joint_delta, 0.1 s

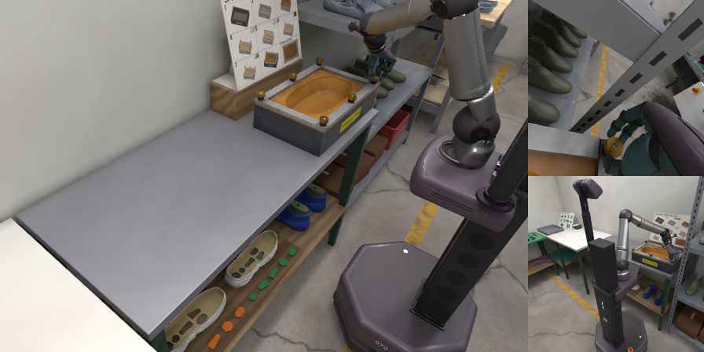R joints -23 30 -53 100 -16 59 94, 444 -233 955, 0 0 -100, -35 -94 0, 24, tips 14 27 124, 25 65 125, 2 67 125, -10 43 56, -22 42 51. Torso joints 600. Base. Camera 57 1066 1509, 42 -64 -64, -81 -59 7

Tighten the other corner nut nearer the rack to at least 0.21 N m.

R499498499499500503499518t501491500i499510500m501510500r500499504l500499504 B500500500
